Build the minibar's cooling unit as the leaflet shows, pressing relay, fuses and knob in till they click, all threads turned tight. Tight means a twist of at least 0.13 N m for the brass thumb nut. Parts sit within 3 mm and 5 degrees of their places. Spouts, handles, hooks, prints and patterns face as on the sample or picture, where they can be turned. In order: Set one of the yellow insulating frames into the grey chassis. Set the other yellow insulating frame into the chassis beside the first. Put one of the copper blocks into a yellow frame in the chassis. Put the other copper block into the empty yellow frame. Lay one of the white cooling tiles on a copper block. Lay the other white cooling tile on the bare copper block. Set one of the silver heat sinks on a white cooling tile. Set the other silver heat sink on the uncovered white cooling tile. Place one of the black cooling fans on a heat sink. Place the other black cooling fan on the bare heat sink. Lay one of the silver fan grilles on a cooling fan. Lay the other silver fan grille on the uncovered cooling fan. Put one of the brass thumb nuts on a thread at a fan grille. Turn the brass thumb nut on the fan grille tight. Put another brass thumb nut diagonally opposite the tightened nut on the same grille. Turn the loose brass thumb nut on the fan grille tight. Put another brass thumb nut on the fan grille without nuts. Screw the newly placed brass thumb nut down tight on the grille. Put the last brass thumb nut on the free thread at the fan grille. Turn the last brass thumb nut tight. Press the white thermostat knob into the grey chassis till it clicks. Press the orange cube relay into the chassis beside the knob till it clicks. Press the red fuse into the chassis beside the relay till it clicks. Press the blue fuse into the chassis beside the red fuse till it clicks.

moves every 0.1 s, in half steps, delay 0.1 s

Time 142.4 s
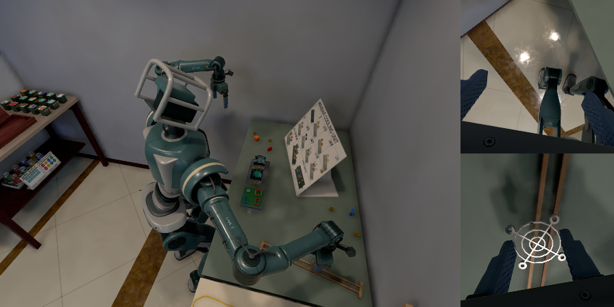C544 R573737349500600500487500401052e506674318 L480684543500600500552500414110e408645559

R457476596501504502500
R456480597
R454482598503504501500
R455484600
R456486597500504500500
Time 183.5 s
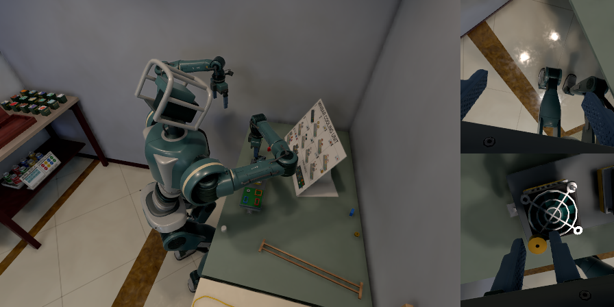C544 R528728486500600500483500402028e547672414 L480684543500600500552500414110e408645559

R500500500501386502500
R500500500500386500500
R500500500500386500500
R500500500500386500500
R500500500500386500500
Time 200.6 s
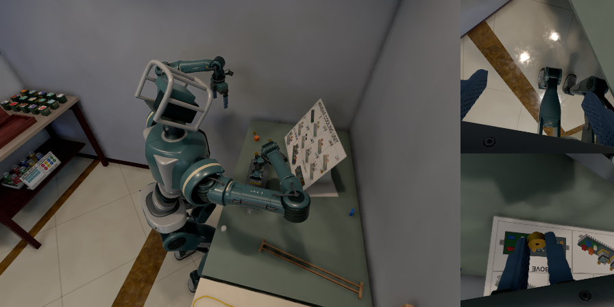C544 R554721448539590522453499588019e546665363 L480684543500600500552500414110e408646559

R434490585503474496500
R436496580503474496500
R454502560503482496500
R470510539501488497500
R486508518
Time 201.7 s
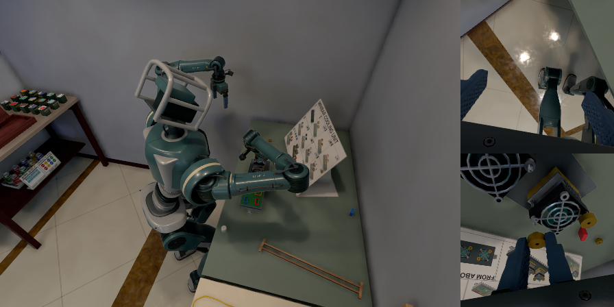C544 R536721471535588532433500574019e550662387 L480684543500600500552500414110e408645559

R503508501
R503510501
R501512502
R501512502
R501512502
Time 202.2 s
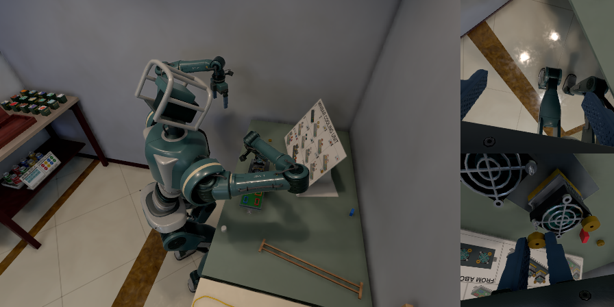C544 R537723471535588532433500574019e551663387 L480684543500600500552500414110e408645560

R500510500
R500510500
R500512500
R500512500
R500508500
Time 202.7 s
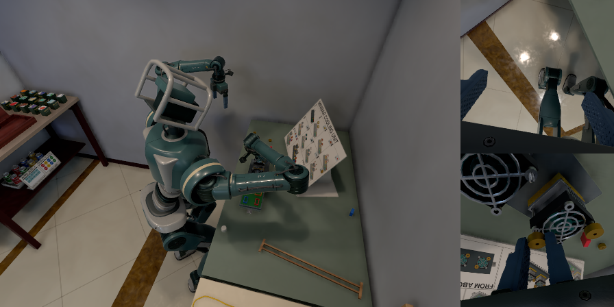C544 R537726471535588532433500574019e551665388 L480684543500600500552500414110e408645560

R500500500
hold
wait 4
R500500500500500500511
hold
hold
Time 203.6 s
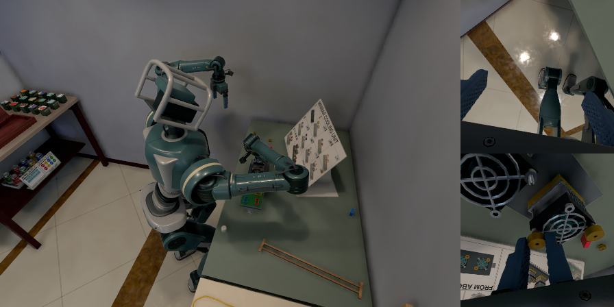C544 R537726471535588532433500574021e551665388 L480684543500600500552500414110e408645560

hold
R502500499497500504500
R502502499490500511500
R502504499481500520500
R500504500476500525500
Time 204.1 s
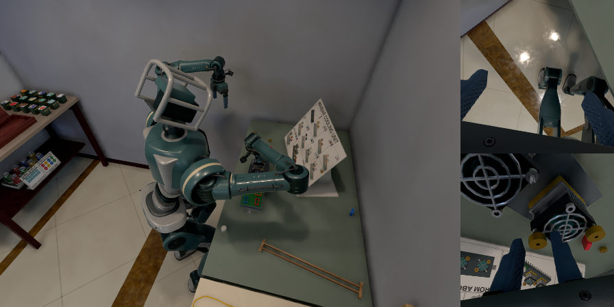C544 R537726471532590530433499574030e551665388 L480684543500600500552500414110e408645559

R498502501476500525500
R499502498478500524500
R499502498478500524500
R500502500476502525500
R498502501479488521497
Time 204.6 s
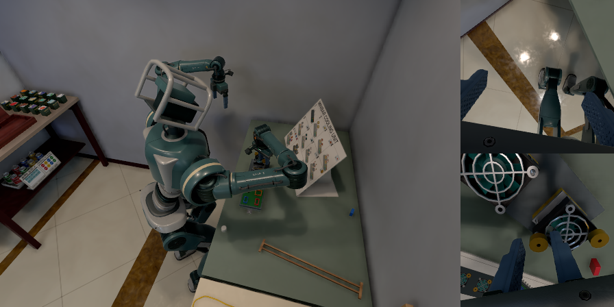C544 R537727471510599510433500574030e551665394 L480684543500600500552500414110e408645559

R499500498486450511500
R499500498495414503500
R500500500500400500500
R500500500500402500500
R500500500500416500500
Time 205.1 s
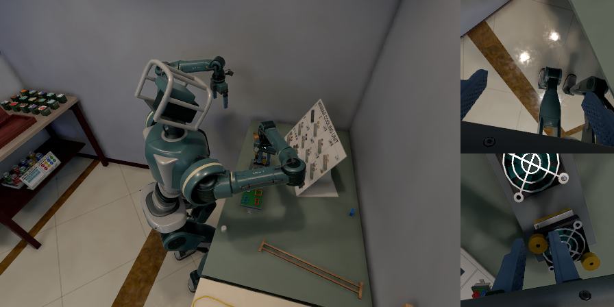C544 R536727471500600500405500531027e550667398 L480684543500600500552500414110e408645559

R498500501500442500500e502524499
R500500500500472500500e503534496
hold
hold
R500502500500500500500
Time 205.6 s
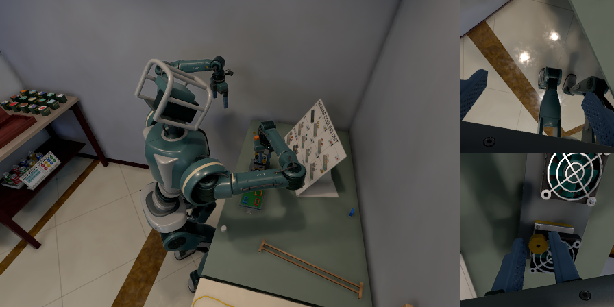C544 R536727471500600500401500487027e551672397 L480684543500600500552500414110e408645560

hold
R500500500500500500473
R499500503
R499500503500506500500
R498500501500542500500
R500500500500586500500
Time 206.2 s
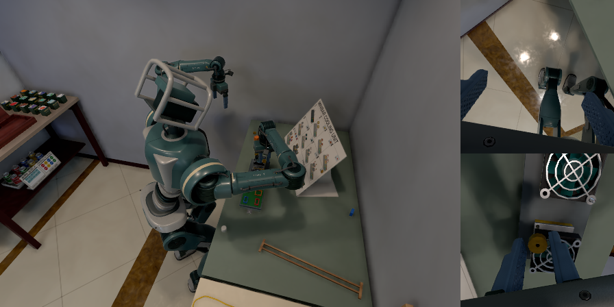C544 R536727471500600500400500492025e551672398 L480684543500600500552500414110e408645560

R500500500500608500500
R500500500500614500500
R500500500502614499500
R500500500501614497500e499492503
R500500500500616500500
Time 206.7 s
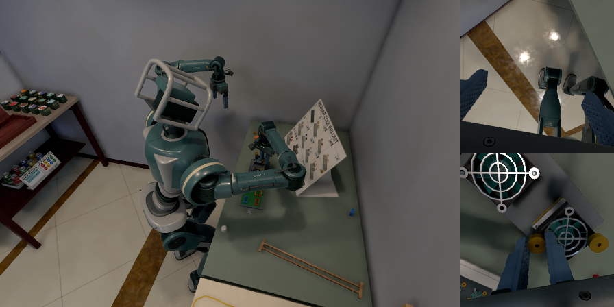C544 R536727471500600500438500578020e551672397 L480684543500600500552500414110e408645560

R500500500500616500500
R498500501500614500500
R498500501500614500500
R498500501500614500500
R499500503500616500500e500494500
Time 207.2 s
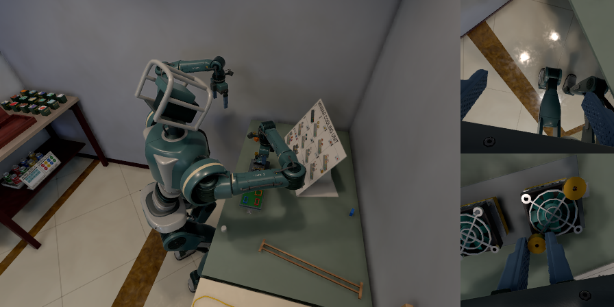C544 R536727471500600500537500593020e551671398 L480684543500600500552500414110e408645559

R499500503500614500500
R499500503501614497500
R499500503499614498500
R501500502500614500500
R501500502502614499500e499492503
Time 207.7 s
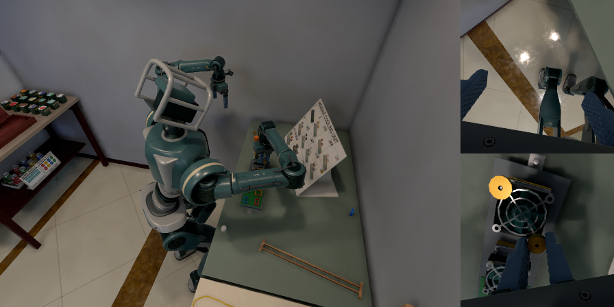C544 R536727471500600500599500515020e551671398 L480684543500600500552500414110e408645560

R501500502502616499500
R501500502501616497500
R501500502501614497500
R502500504501614497500
R501500502501614497500e499494503
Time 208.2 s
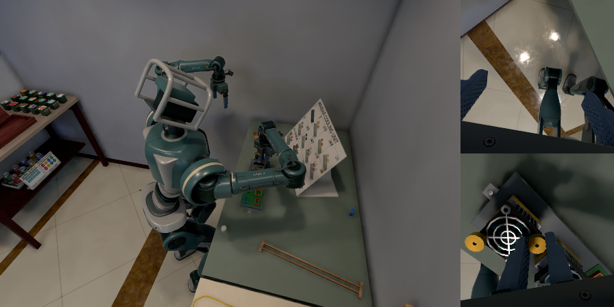C544 R536727471499600500563500422020e551670398 L480684543500600500552500414110e408645560

R501500502501616497500
R503500501499616498500
R503500501500614500500
R503500501500614500500e499492503
R503500501499614498500
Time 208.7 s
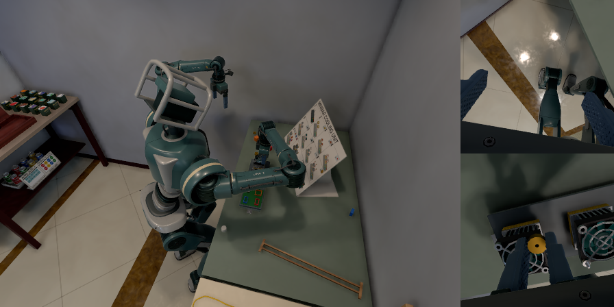C544 R536727471500600500464500407020e551669398 L480684543500600500552500414110e408645560

R503500501499606498510
R503500501500536500508
R502500499500452500500
R499500498500404500500
R500500500500392500500
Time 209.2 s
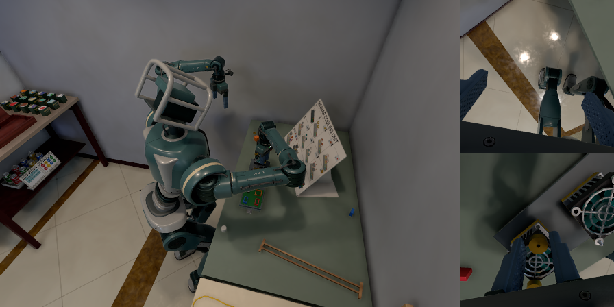C544 R536727471500600500441500420028e551668398 L480684543500600500552500414110e408645560

R500500500500392500500
R500500500500394500500
R500500500500394500500e499496503
R500500500500392500500
R500500500500392500500
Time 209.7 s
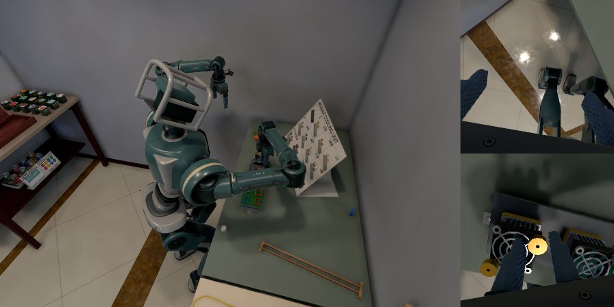C544 R536727471500600500533500406028e551669398 L480685543500600500552500414110e408646560

R500500500500394500500
R500500500500394500500
R500500500500394500500
R500500500500392500500
R500500500500394500500
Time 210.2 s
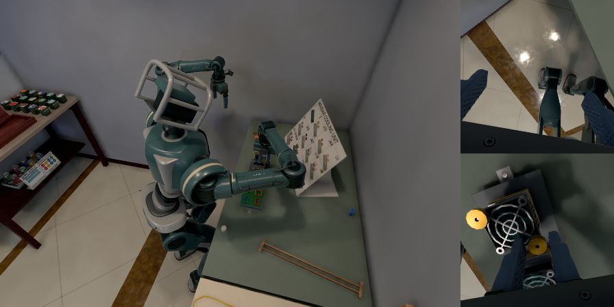C544 R536727471500600500597500475028e551670398 L480684543500600500552500414110e408646559

R500500500500394500500
R500500500498394501500
R500500500498392501500e500494500
R500500500500392500500
R500500500500394500500
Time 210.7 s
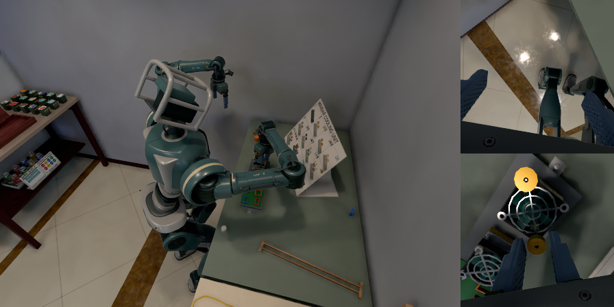C544 R536727471500600500575500566028e551671398 L480684543500600500552500414110e408646559

R500500500500394500500
R500500500500392500500
R500500500500394500500
R500500500498394501500
R500500500498392501500
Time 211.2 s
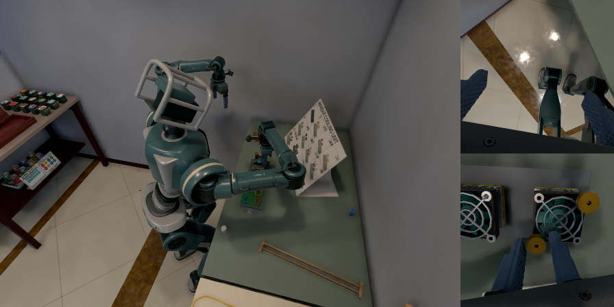C544 R536727471500600501488499599028e551671397 L480684543500600500552500414110e408645560

R500500500500392500500
R500500500500394500500
R500500500500394500500
R500500500500398500500
R500500500500432500500
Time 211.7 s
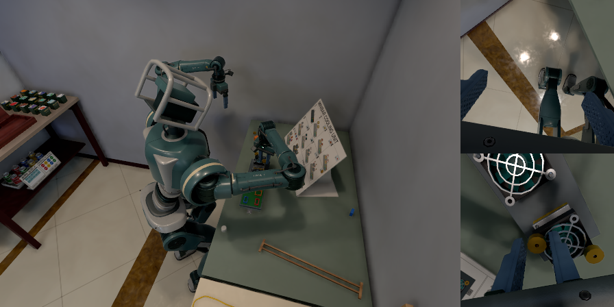C544 R536727471500600501411500546028e551672398 L480684543500600500552500414110e408645560

R500500500500472500500
hold
hold
R500500500500544500472e499490503
R500500500500588500500
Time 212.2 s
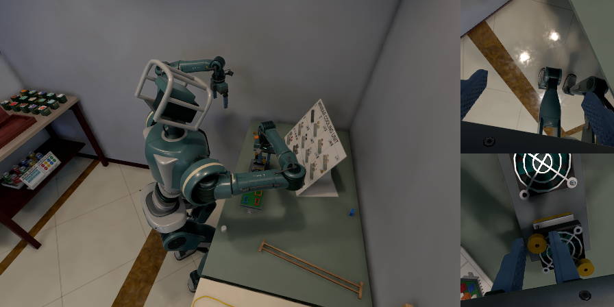C544 R536727471500600501404500529028e551673397 L480684543500600500552500414110e408645560

R500500500500608500500
R500500500500608500500
R500500500500608500500
R498500501500608500500
R498500501500608500500
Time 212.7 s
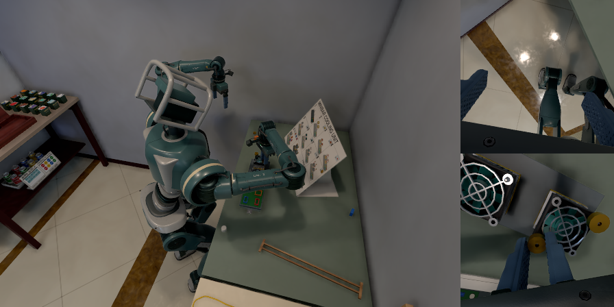C544 R536727471500600500470500595020e551671398 L480684543500600500552500414110e408646559

R498500501500610500500
R498500501500608500500e500494500
R498500501502608499500
R499500503502608499500
R499500503500608500500
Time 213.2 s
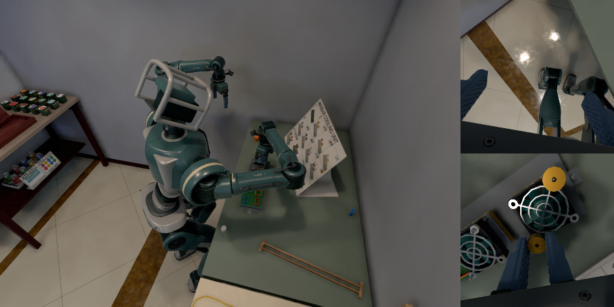C544 R536727471500600500563500578020e551671397 L480684543500600500552500414110e408645559

R499500503502608499500
R499500503502608499500e499492503
R499500503502608499500
R501500502501608497500
R502500504501608497500
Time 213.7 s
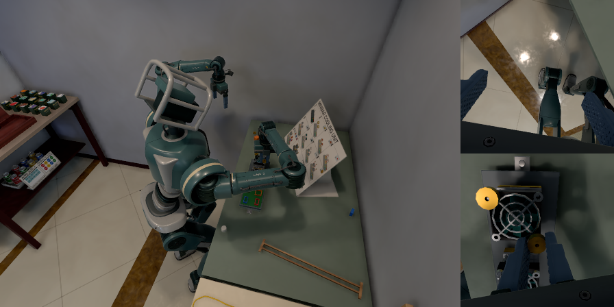C544 R536727471499600500600501490020e551670397 L480684543500600500552500414110e408646560

R502500504501610497500
R502500504501608497500
R502500504501608497500e499490503
R502500504499608498500
R503500501499608498500
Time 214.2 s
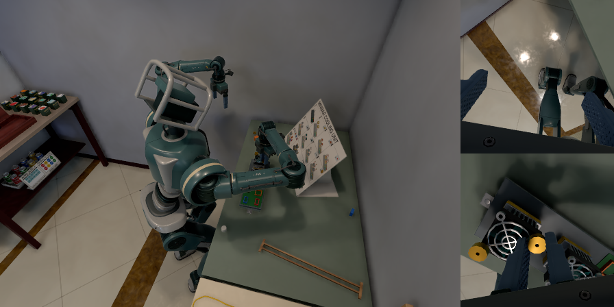C544 R536727471499600500547501412020e551669397 L480684543500600500552500414110e408645560

R503500501499610498500
R503500501499610498500
R503500501499608498500
R503500501499608498500
R503500501499608498500e499490503
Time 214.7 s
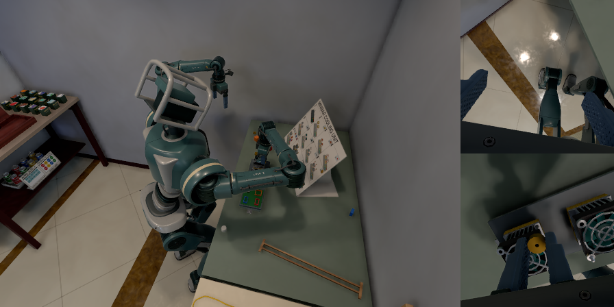C544 R536727471499600501452500412020e551669397 L480684543500600500552500414110e408646560

R503500501499594498510
R502500499499522498508
R502500499499444498500
R502500499500402500500
R502500499500394500500
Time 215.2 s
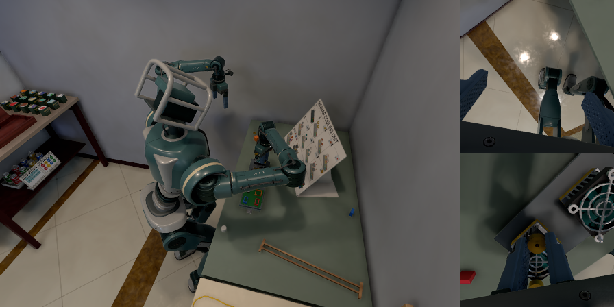C544 R536727471500600501436500423021e551668398 L480684543500600500552500414110e408645560

R500500500499392498500
R500500500499394498500
R500500500500394500500
R500500500498394501500
R500500500500392500500e499496503
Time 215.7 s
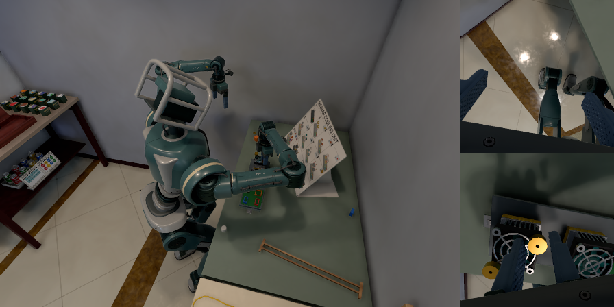C544 R536727471500600500527500404028e551669397 L480684543500600500552500414110e408645560

R498500501500392500500
R500500500500394500500
R500500500500394500500
R500500500500394500500
R500500500498394501500
